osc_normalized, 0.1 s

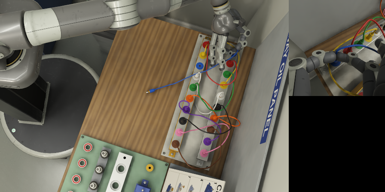R 849 159 64, 46 -62 -63, -77 -64 6, 0, tips 0 -14 158, 30 95 176, 0 7 160, -30 95 176. Base. Camera 543 -364 1408, -2 23 -97, 99 10 0

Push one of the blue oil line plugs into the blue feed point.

[0.000, 0.000, 0.000, 0.000, 0.000, 0.000, 1.00, 0.000, 0.000, 0.000, 0.000, 0.000, 0.000, 0.000, 0.000, 0.000, 0.000, 0.000, 0.000, 0.000, 0.000, 0.000]
